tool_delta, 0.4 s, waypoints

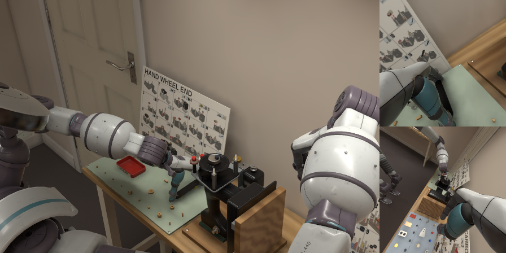R 266 780 898, 10 99 -14, -58 17 80, 4, tips 22 40 153, 24 76 155, 8 54 93. L -61 1160 1323, 1 100 1, -75 1 -66, 115, tips 21 11 153, 34 -123 155, 9 -125 155. Base. Camera 1948, -2 56 83, 100 4 0

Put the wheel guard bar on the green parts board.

R500500500500500500501t500500500i499500500m500500500 L500500500500500500504t500502500i500498500m500498500 B500500500
